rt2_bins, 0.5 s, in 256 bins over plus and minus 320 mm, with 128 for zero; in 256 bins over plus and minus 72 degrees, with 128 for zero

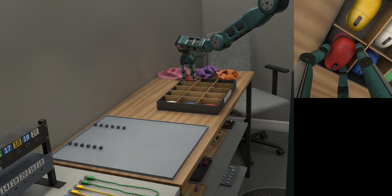R 638 -104 70, -4 -7 -100, -36 93 -5, 61, tips 0 -39 160, 33 19 164, -35 20 164. Base. Camera -702 1613 701, 67 -67 -32, -72 -69 -7

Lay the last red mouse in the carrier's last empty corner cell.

0 128 128 117 128 128 128 175 128 127 128 128 128 128 128 128 128 128 128 128
